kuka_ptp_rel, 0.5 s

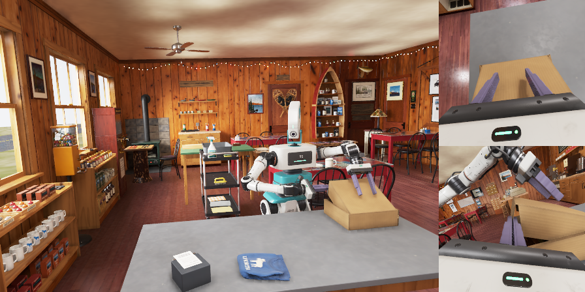R joints 57 48 -62 88 -23 45 -62, 540 -46 166, 17 99 0, 88 -15 -44, 2. L joints 106 6 -101 47 -90 65 34, 733 52 173, 55 -10 -83, -17 -99 0, 75. Torso joints 252. Base. Camera 1983 -1166 672, -95 28 -13, 29 96 -4

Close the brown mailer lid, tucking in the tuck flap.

R: GRIP(0.0)
L: PTP_REL {A1 -0.99, A2 -0.31, A3 -0.84, A4 0.20, A5 -1.09, A6 -1.13, A7 1.25}
